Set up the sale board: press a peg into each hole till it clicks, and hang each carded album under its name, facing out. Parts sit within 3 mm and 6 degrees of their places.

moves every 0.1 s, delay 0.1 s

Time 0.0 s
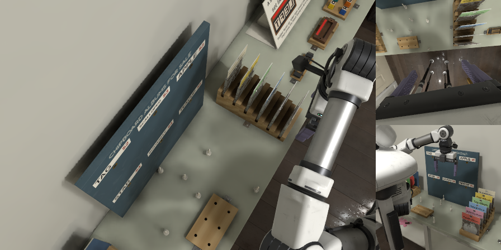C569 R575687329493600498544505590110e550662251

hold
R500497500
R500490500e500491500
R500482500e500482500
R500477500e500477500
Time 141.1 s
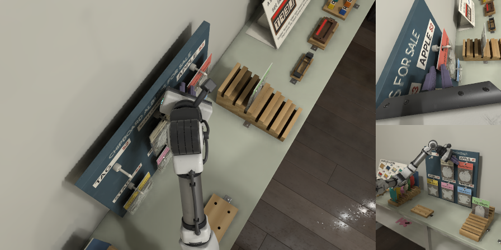C569 R505695353501562579593529476013e519719241

hold
hold
R497495495
R494489490
R494486487
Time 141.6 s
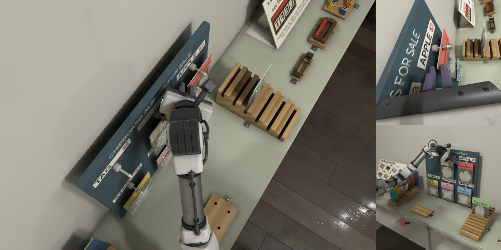C569 R504693352501562579593529476013e519718240

R498487485
R514491482
R531497482500501499505
R538513493499504496500e504516495
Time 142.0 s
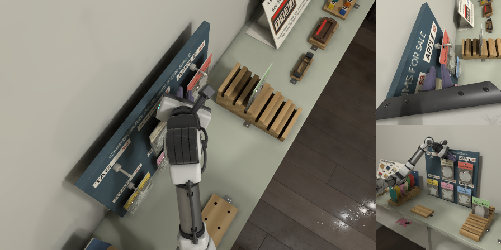C569 R507689344501561579593529476013e518719236

R538528507499507494500e507520501
R536536516499509493500
R534538518498509493505
R532538518498509493500
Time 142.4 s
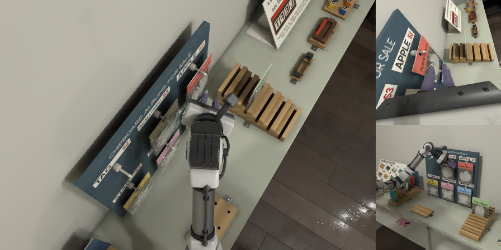C569 R521698347512562578592522468018e521726237

R532538519499509492500
R531538518499508492500
R531539518498508493504e514520509
R531537518498509493500e513517509
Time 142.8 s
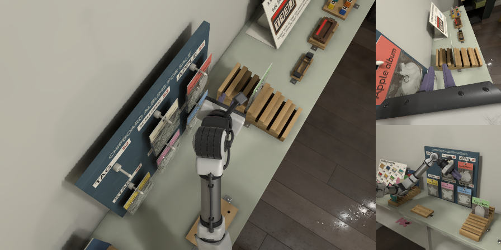C569 R535715354529561574589511456021e528737242

R529536518499508494500e514516510
R527534518499506495500
R523532517499504496500
R516525516500503498500
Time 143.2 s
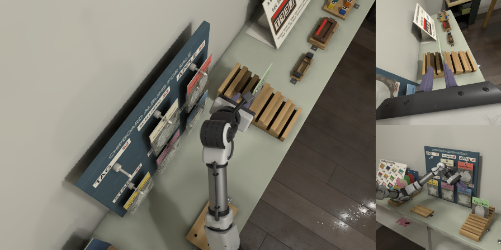C569 R548731362543560568584502445025e534745247

R510518513500501499504
R505510507
hold
hold
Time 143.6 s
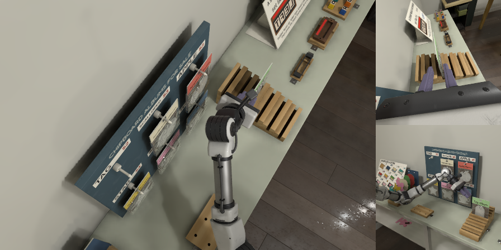C569 R553739368546559567582499443027e538748250

R500500500500500501497
hold
R500500500500500500500
R500500500500500500507
